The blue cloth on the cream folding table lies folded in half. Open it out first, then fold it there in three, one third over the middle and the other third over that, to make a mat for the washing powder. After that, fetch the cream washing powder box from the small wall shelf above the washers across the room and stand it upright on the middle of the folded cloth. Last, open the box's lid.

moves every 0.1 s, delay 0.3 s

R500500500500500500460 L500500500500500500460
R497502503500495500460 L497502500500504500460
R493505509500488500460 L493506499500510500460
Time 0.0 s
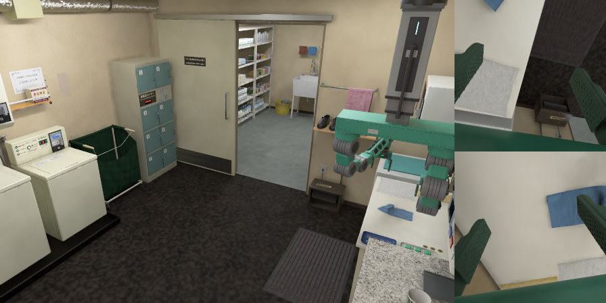C524 R817784697500600500413500549104e769746620 L778775782500600500412500548104e709733720

R487508516500479500500 L487511499500519500500
R482511523500470500460 L482516498500526500500
R479513527500465500460 L479518498500531500460
R477515528500463500460 L478519498500532500460
R477514528500462500464 L478519498500533500460
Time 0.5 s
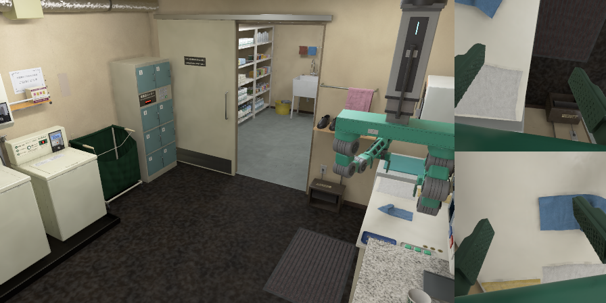C524 R814786701500600500405500531090e770747621 L775777781500600500422500562097e707734719

R478514528501462500500 L478519498500533500461
R478514528501462500500 L477519498500533500500
R478514528501463500500e506499515 L477519498500532500500e490506494
R478514528500463500500 L478519497500533500500
R478514528500463501500 L478519498500533500500
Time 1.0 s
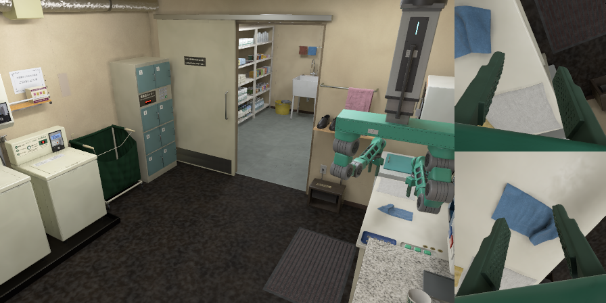C524 R803793715500600500405500470045e774748626 L764786780501600500465500594052e699739714

R477515528500462501500 L477519497500533500500
R477514528501463500500 L478518498500532500500
R478514528501462500500 L478519498501533500500
R477514528501462500500 L478520497500533500500
R478514528500462500500 L477519497500533501500
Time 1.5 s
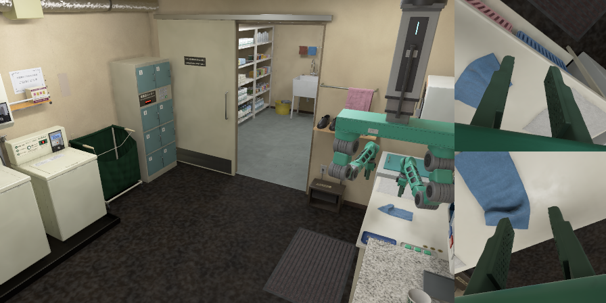C524 R792800728500600499440499420040e776748635 L753795779500600500519500598036e692742709

R478514528500463500500 L478518499500533500500
R478513529501463500500 L478519498500533500500
R477514528501463501500 L478519498500532500500
R477514528501462500500 L478519497500533500500
R478514528500463500500 L478519498501533500500
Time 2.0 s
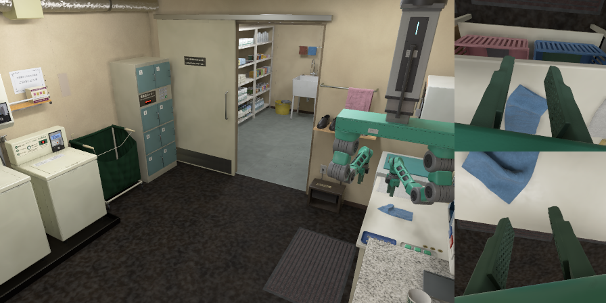C524 R782807741500600499499499400040e776748646 L743804778500600500567500574036e685744704

R478514528500463500500 L478519498500533500500
R478514528500463500500 L478519498500532500500
R481512524501467500500 L481516499500528500500
R485509519501474501500 L485513498500523500500
R491505511501484501500 L490508499500514500500
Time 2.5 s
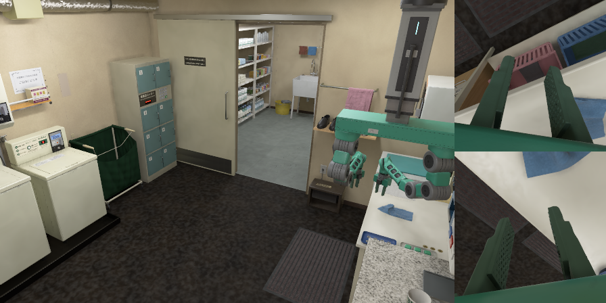C524 R771814755500600499557499418040e775746659 L732814776500600500596500529036e680746699

Re498494506 Le498492498
hold
R500500500
hold
B500501499
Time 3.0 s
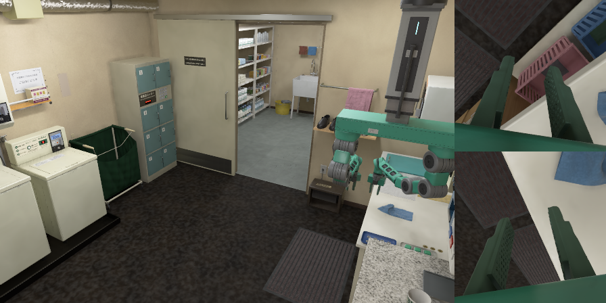C524 R765817761500600500580500440040e773744667 L727818776500600500600500502036e677746696

B502503491
B506508476
B511514459
B514520446
R500500501 B517523436
B518525430
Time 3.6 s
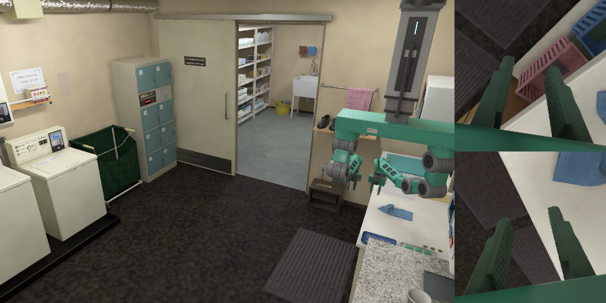C524 R767817761500600500578500438040e772743667 L729818777500600500600500499036e678745699

B519525428
B518525430
B517523435
B514519447
B511514460
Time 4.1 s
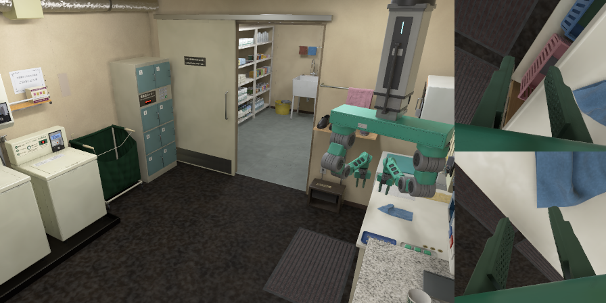C524 R784817762500600501562501421040e767743670 L751818787500600500597500477036e683745722

B506509475
hold
hold
hold
hold
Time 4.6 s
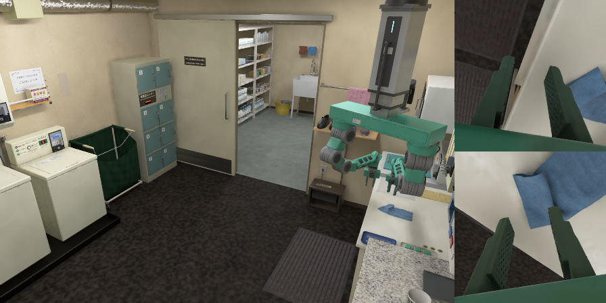C524 R798817761500600501547501412040e764743672 L769818790500600500591500460036e690745739

hold
hold
R500501500 L500501500
R500506500e500506500 L500506500e500506500
R500515500e500515500 L500515500e500515500
R500524500e500523500 L500524500e500523500
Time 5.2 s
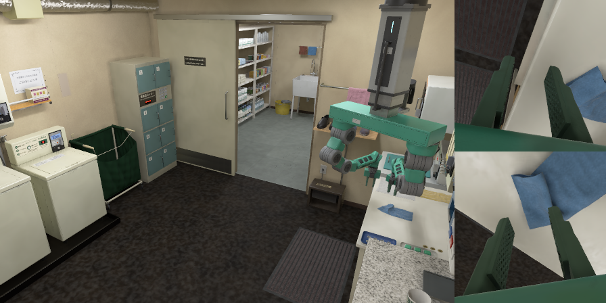C524 R797817760500600500547500412040e764743672 L769818790500600500591500460036e690745739

R500528500e500526500 L500528500e500526500
R500529500e500526500 L500529500e500526500
R500526500e500525500 L500526500e500525500
R500519500e500523500 L500519500e499523500
Re500514500 L500509500
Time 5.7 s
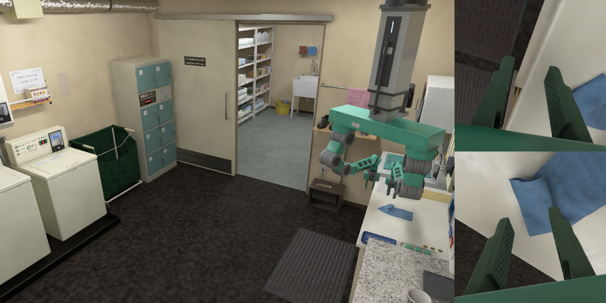C524 R797825760500600500547500412040e764751672 L769826790500600500591500460036e690752739

hold
hold
L500501500
hold
R500501500
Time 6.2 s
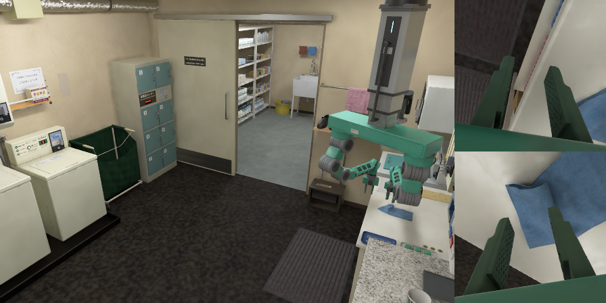C524 R797832760500600501547501412040e764759672 L769834790500600500591500460036e690761739

R498504504 L495500500500501500500
R496510510501499501500 L485501500500504500500
R493517518503498501500 L472502501500507500500
R491522523503497502500 L463503501500509500500
R491524522503498501500 L464502500500509500500
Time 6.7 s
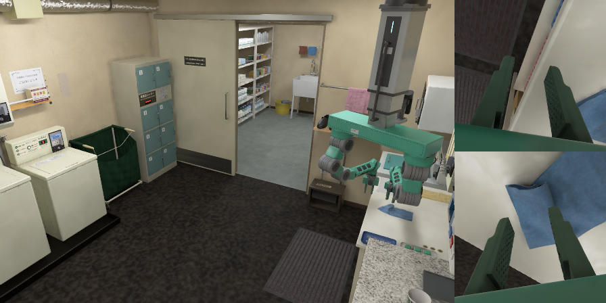C524 R797833761500600500547500412040e764759673 L769834790500600500591500459036e690760739

R495522514502499501500 L473501500500507500500
R499519505 L482501500500504500500
R500516500 L488501500500503500500
R500511500 L492501500
L496500501
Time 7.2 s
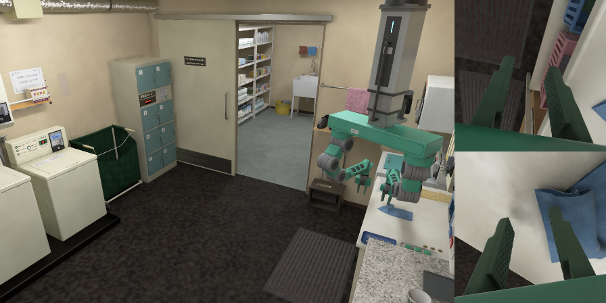C524 R794843770497600504549505413040e765759680 L754834790500600500585500448036e680760732

R499506498
hold
hold
R496504499500497501500
R493503499500495501500
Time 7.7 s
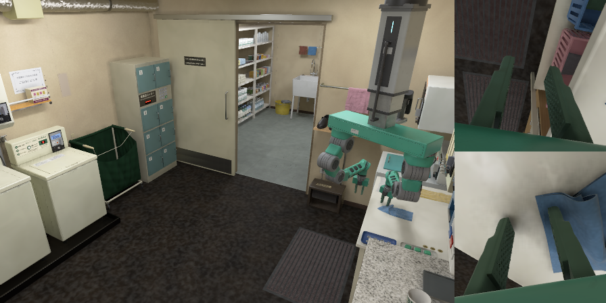C524 R794846770498600504549505413040e766759681 L750835790500600500584500446036e678759730

R487503501501490501500
R482503502501486501500
R478502503500482501500
R477503502500481500500
R476503500500481500500
R477502497500482501500
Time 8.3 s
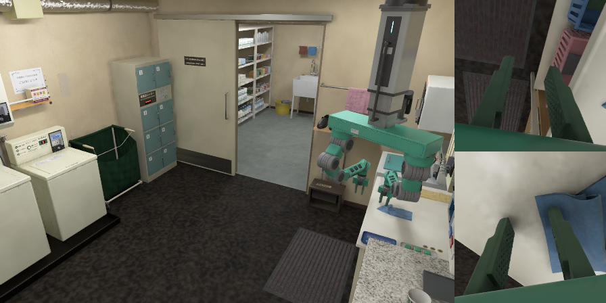C524 R791846771497600504559505419040e765759681 L751835790500600500584500446036e678759730

R480501496500484501500
R484499496500487501500
R492492495500492500500
R501485494
R509482492499499499500
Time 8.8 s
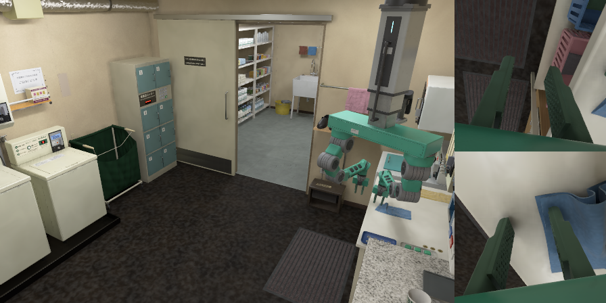C524 R781846771496600503580505440040e761760680 L750835790500600500584500446036e678759730

R511485491
R508491493
hold
hold
hold
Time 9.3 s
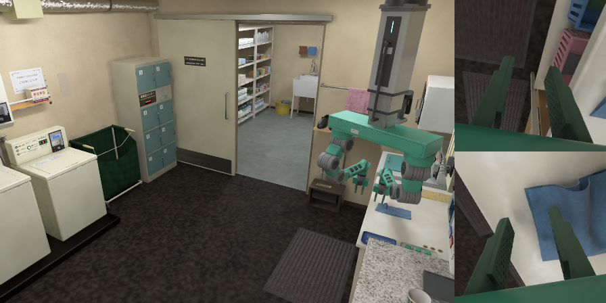C524 R781840768497600502584504446040e761760676 L750835790500600500584500446036e678759730

hold
R502506500500500500491
R504513500
R504517499
R503515500
R501513500
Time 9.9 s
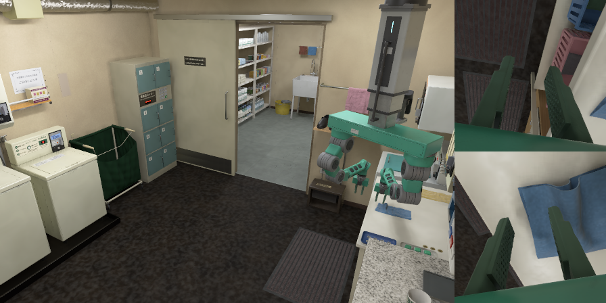C524 R782840767497600502584504446040e761760676 L750835790500600500584500446036e678759730

R501510500
hold
R500502500
hold
hold
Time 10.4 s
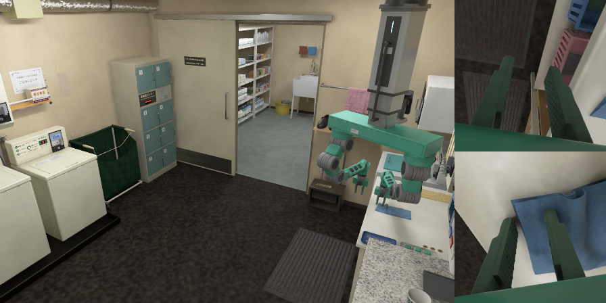C524 R784846767497600502584504445031e762761677 L750835790500600500584500446036e678759730

R500502499500500501488
R500503499
hold
R499504499
hold
R499502500
hold
